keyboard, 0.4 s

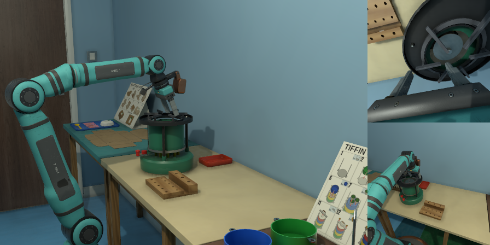R -60 336 1919, 32 93 15, -44 0 90, 82. Camera 614, 0 20 98, 100 2 0

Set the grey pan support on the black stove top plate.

> a29 r64 w14 i2 l4
